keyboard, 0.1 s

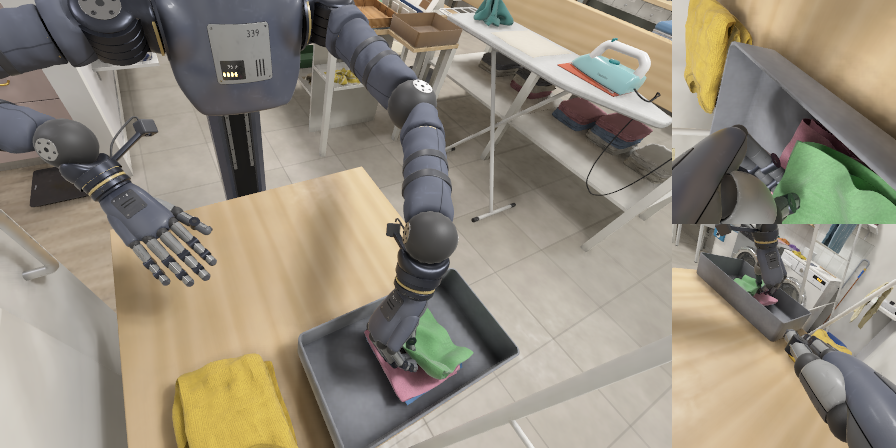R -219 485 314, 27 96 0, 73 -21 -65, 30, tips 55 104 74, 27 144 97, 5 153 102, -18 145 97, -40 123 85. L 182 529 162, 52 80 -32, 83 -38 41, 0, tips 16 -37 123, 21 -51 126, 4 -49 127, -13 -48 122, -28 -49 109. Base. Camera 1389, 9 77 63, 99 -12 0

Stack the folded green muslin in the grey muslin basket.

R> x1 L> a2 s1 j1
